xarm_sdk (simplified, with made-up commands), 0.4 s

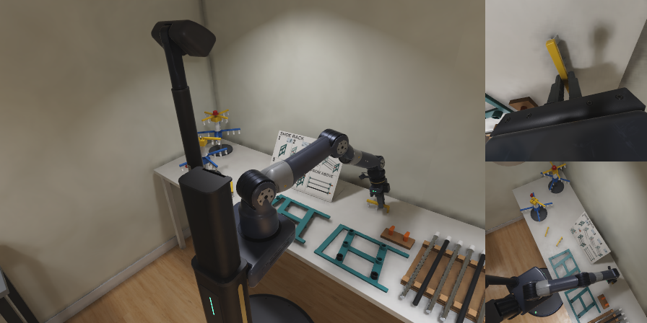R 657 -285 36, -1 -26 -97, 100 -2 0, 12. Base. Camera -597 -531 960, 66 58 -48, 62 -78 -10
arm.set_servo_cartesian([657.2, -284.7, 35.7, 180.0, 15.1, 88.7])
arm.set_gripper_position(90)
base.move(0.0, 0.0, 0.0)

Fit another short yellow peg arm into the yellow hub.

arm.set_servo_cartesian([657.0, -284.9, 53.7, 180.0, 15.1, 88.7])
arm.set_gripper_position(0)
